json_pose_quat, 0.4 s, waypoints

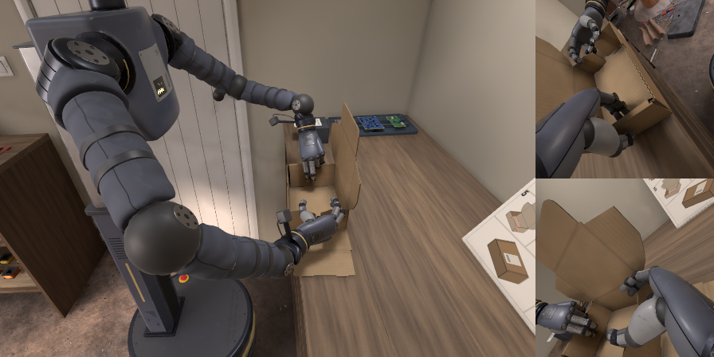R 505 -115 943, 6 100 -7, 100 -6 2, 62, tips 15 8 125, 24 85 126, 6 85 125, -10 41 66, -21 39 59. L 505 105 903, 14 10 -99, -3 100 10, 25, tips 15 -38 123, 24 -78 125, 7 -78 125, -10 -41 60, -21 -40 55. Base. Camera 398 -736 1439, -3 83 -55, 100 0 -5
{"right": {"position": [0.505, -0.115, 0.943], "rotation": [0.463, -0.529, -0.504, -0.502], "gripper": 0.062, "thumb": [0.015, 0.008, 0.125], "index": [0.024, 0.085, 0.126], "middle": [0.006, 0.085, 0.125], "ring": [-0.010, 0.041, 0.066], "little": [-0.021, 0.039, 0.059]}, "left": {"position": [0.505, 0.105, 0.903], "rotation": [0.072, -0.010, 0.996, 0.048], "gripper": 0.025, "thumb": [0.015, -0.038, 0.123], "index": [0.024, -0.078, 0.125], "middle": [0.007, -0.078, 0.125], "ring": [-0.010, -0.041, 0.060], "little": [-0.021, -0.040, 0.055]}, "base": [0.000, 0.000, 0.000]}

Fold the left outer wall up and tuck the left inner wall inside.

{"right": {"position": [0.506, -0.118, 0.933], "rotation": [0.473, -0.539, -0.495, -0.491], "gripper": 0.065, "middle": [0.000, 0.090, 0.125]}, "left": {"position": [0.510, 0.102, 0.902], "rotation": [0.074, -0.017, 0.990, 0.118], "gripper": 0.006, "thumb": [0.016, -0.056, 0.117], "index": [0.023, -0.069, 0.124], "middle": [0.006, -0.070, 0.123], "ring": [-0.010, -0.042, 0.059], "little": [-0.021, -0.040, 0.054]}}
